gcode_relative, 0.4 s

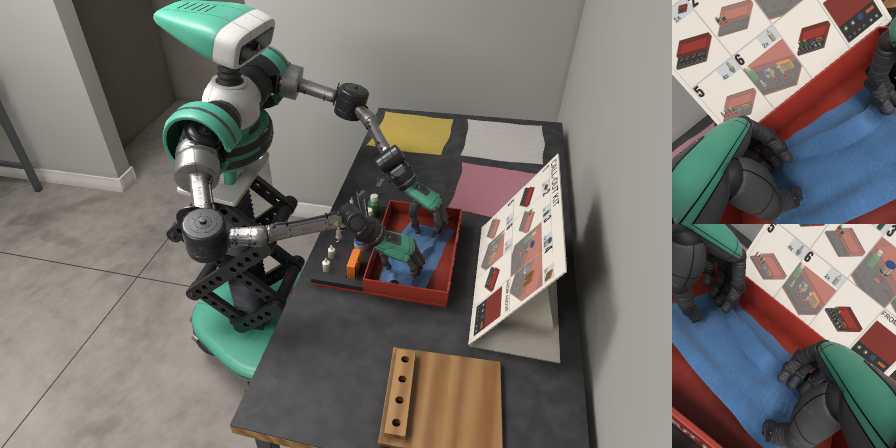R 578 -266 29, 5 13 -99, 98 16 7, 45, tips 15 13 124, 21 74 125, 4 73 125, -12 74 121, -28 76 110. L 621 -117 30, 8 -14 -99, -98 19 -11, 28, tips 15 -24 125, 21 -67 125, 4 -67 125, -12 -68 122, -27 -69 110. Base. Camera 722 -1254 975, -23 74 -63, 96 26 -5

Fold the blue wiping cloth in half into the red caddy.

T1 G91 G1 X4.6 Y1.2 Z0.4 A-0.2 B0.6 C0.0 S58.8
T1 M100 (thumb) -0.2 -2.1 -0.3
T1 M100 (index) 0.0 4.0 0.0
T1 M100 (middle) 0.0 5.0 -0.1
T1 M100 (ring) 0.0 5.3 0.0
T1 M100 (little) 0.0 5.2 -0.2
T2 G91 G1 X3.3 Y-0.6 Z0.3 A-0.1 B1.0 C0.0 S41.7
T2 M100 (thumb) -0.5 2.0 -0.8
T2 M100 (index) 0.0 -1.5 0.0
T2 M100 (middle) -0.1 -3.9 0.0
T2 M100 (ring) 0.0 -1.9 0.0
T2 M100 (little) 0.0 -2.9 0.0
